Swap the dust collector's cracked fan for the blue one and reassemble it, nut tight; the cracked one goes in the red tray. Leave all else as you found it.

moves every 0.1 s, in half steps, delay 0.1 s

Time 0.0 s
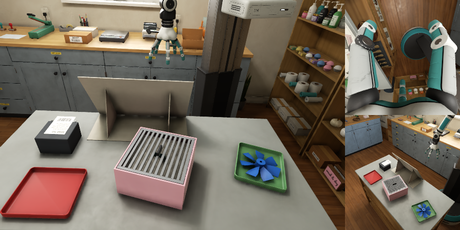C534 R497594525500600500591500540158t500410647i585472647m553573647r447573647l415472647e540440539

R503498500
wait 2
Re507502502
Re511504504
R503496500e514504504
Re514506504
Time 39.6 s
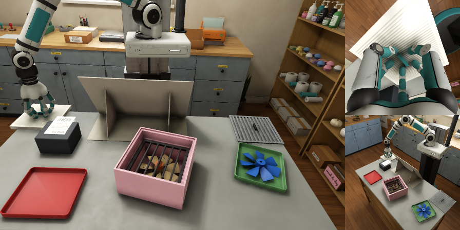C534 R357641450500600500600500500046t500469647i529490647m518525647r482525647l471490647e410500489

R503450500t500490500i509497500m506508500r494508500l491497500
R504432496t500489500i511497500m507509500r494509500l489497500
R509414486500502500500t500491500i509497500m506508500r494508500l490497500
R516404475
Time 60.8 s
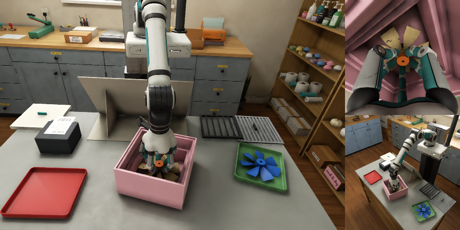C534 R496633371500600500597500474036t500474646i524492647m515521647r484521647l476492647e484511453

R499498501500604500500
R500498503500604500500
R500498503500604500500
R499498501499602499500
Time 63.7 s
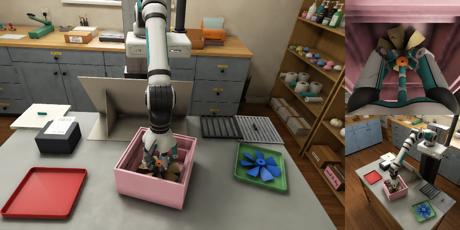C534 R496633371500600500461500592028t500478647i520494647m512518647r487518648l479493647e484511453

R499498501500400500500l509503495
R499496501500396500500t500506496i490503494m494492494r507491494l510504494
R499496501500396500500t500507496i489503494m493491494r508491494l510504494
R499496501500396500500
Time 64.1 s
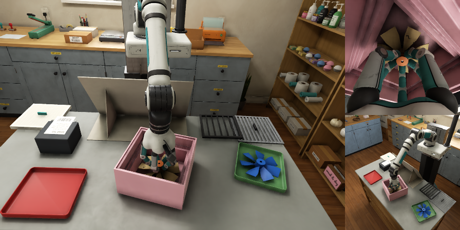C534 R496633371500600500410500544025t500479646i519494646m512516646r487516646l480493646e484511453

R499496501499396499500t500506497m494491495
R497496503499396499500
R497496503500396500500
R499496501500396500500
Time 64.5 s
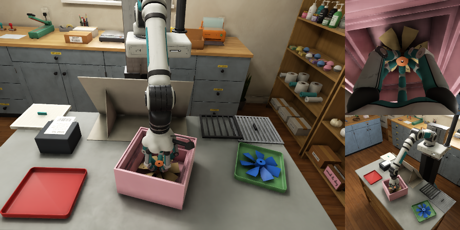C534 R496634371500600500406500467025t500479646i519494646m512516646r487516646l481493646e484511453

R499496501500396500500
R496496501500396500500
R496496501500396500500
R497496503500396500500
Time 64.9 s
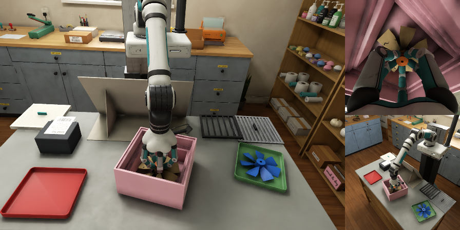C534 R496634371500600500449500414025t500479646i519494646m512516646r487516646l481493646e484511453

R499496501500396500500
R497496500500396500500
R496496501500394500500
R496496501500396500500
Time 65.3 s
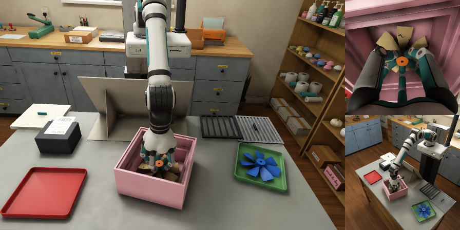C534 R496633371500600500534500406025t500479646i519494646m512516646r488516646l481493646e484511453

R497496500500396500500i489502494l509505495
R497496500499396499500
R496494501499396499500
R496494501499396501500
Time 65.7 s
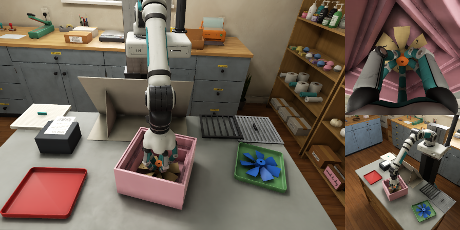C534 R496633371500600500591500459025t500479646i519494646m512516646r488516646l481493646e483511453

R497496500499396501500
R497496500500396500500
R497494500499396499500
R497496500499396499500m492491494r508492495
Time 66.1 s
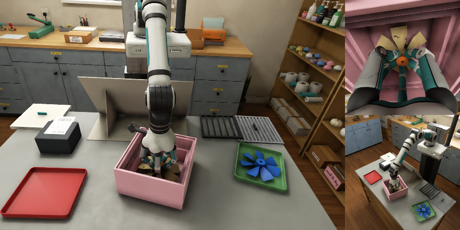C534 R496633371500600501593500536025t500479645i519494646m512516646r488516646l481494646e484511453

R497496500499396501500
R497494500499396501500
R497496500499396499500
R497496500499422499500
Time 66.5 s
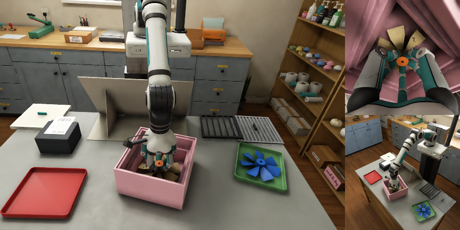C534 R496633371500600500540500592025t500479645i519494646m512516646r488517646l481494646e484511453

R497496500500466500500
R499496501500492500500
Rr508491494l510503496
Rt500505498i492502496m493493495r507493495l507502497
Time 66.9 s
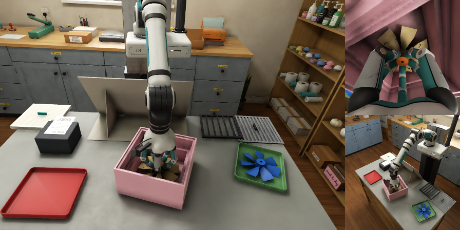C534 R496633371500600501505499600025t500479645i519494646m512516646r488517646l481494646e484511453

Rt500502499i496501498m497497498r503497498l504501498
R497496500499502501500t500500499i499500500m500500501r500500501l500500499
R497496500499506501500t500499500i501500500m500501500r500501500
R499496501499510499500l499500500
R499498501499536499500t500499500i501499499m500500499r500500499
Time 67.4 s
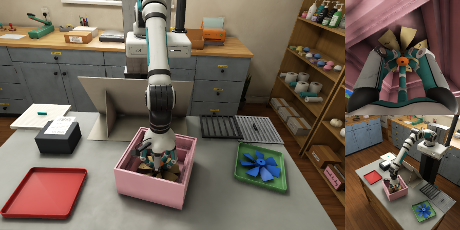C534 R496633371500600500508500600028t500478645i520494646m513518647r487518647l479493646e484511453

R497498503500574500500t500498500i501499500m501501499r499500499l498499500
R498498504500596500500t500499500r499500499
R500498503500602500500i501500500
R499498501501604499500
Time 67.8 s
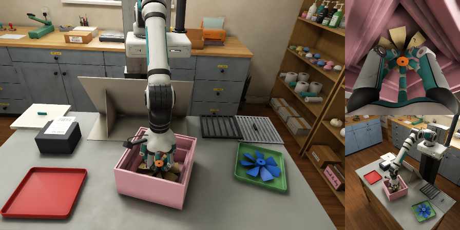C534 R496633371500600500553500585031t500477645i521493646m514518646r486519647l478493646e484511454

R499498501501604499500i501500500r499501500
R497498503500604500500i501500500
R497498503500604500500
R499498501500604500500
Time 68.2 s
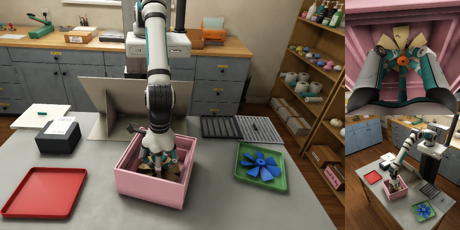C534 R496633371500600500598500522032t500477645i522493646m514519646r486520646l477493646e483511453

R499498501500604500500t500499500i501500500m500501500l499500500
R499498501500604500500
R499498501500604500500t500498501i501500501m501501501
R499498501500604500500
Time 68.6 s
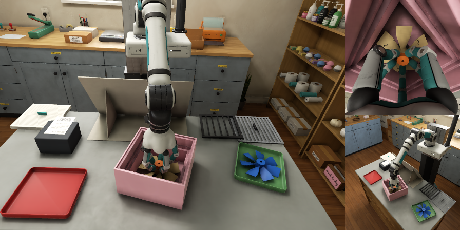C534 R496633371500600500584500446033t500476645i523493646m514520646r485520646l477493646e484511453

R498498504500604500500l499500501
R498498504500604500500i501500500
R499498501499604499500
R499498501499604499500r500501500
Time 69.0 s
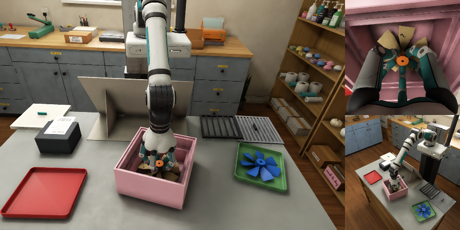C534 R496633371500600500520500402034t500475646i524492647m515520647r485520646l476492647e484511453

R497498503500604500500
R497498503501604499500
R499498501500604500500
R499498501500604500500
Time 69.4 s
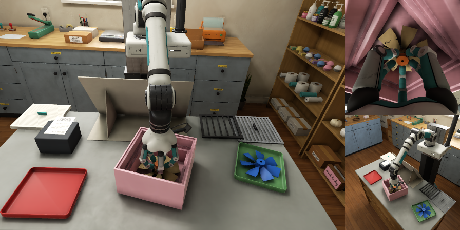C534 R496633371500600500445500417035t500475646i524492647m515520647r485521646l475492647e484511453

R499498501499602499500
R497498503499602499500
R497498503500604500500
R499498501500604500500
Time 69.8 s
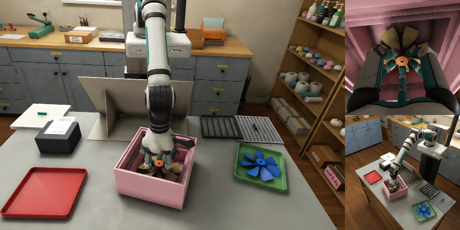C534 R496633371500600500402500480035t500475646i524492647m515520647r485521646l475492647e483511453

R499498501500604500500
R499498501500604500500
R499498501500604500500
R499498501500604500500
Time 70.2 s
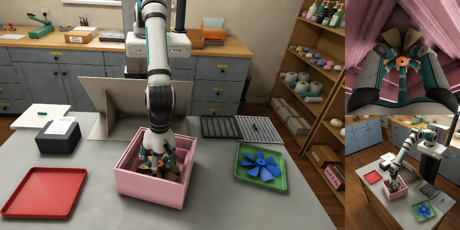C534 R496633371500600500417500556035t500475646i524492647m515520647r485521646l475492647e484511453

R497498503500590500500
R497498503500552500500
hold
hold
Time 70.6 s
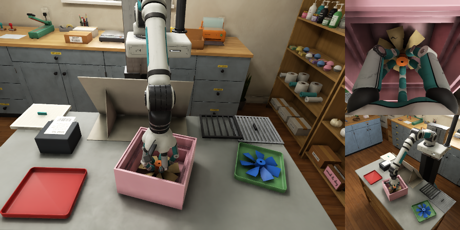C534 R496633371500600500466500594035t500475646i524492647m515520647r485521646l475492647e483511453

Ri499500500m499499500l501500500
R499498501500496500500t500504500i496501500m497496500r502497500l505501500
R499498501500492500500i495501500m496496500r502496500
R500498503500484500500t500505500i495501500m497496500l506502500
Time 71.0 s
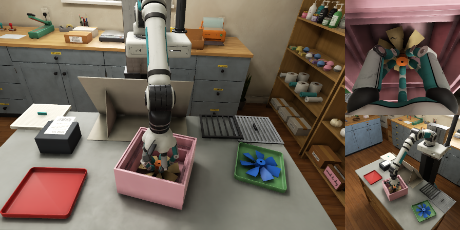C534 R496633371500600500465500594033t500476646i524493647m514519647r486521646l476493647e484511453

R500496503499450499500t500504500i496501499r502496500l501500499
R499496501499414499500t500502499i497501498m497496497r502497498l504502497
R497498503500400500500t500505497i492502496m494492495r505494496l508503495
R497498503500396500500t500508495i489503493m492488492r508491493l513505493
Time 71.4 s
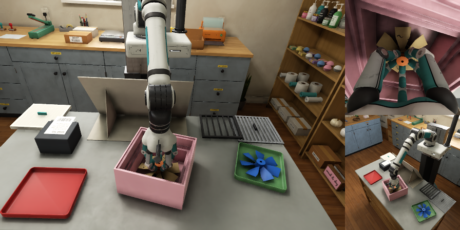C534 R496633371500600500433500575027t500479647i520494647m512517647r486518647l479493647e483511453

R499496501500396500500i489503494m493489493r508492494l512505494
R499496501500396500500i490503495m493490494
R497496503500396500500r507493495
R497496503499396499500
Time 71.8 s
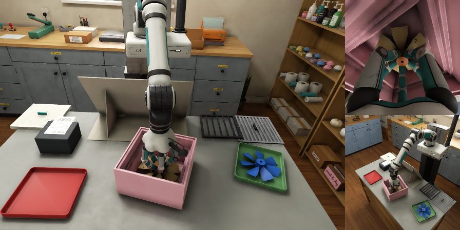C534 R496633371500600500400500505025t500480646i519494646m512516646r487517646l480493646e484511453

R496496501499396499500
R496496501500396500500
R497496500500396500500
R497496500500396500500
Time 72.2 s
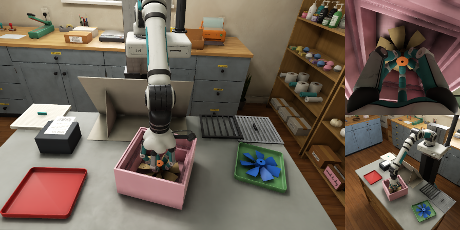C534 R496633371500600500426500433025t500479646i519494646m512516646r488517645l481493646e484511453

R496496501500396500500
R497496500500396500500
R497496500499396499500
R497496500497396500500l510504495
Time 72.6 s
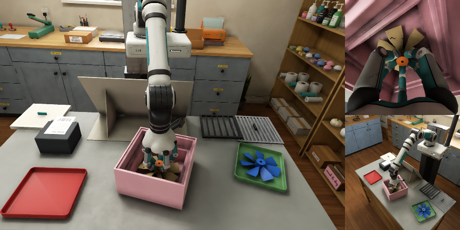C534 R496633371500600501496501400025t500479646i519494646m512516646r488517645l481493646e484511453

R497496500499396501500
R497496500500396500500
R497496500500396500500
R497496500500396500500
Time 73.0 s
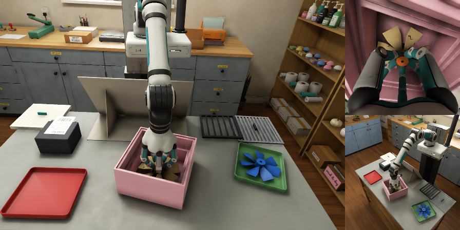C534 R496633371500600500568500427025t500479646i519494646m512516646r488517645l481493646e484511453

R497496500499396499500
R497496500499396499500
R497496500497396500500
R497496500499396501500
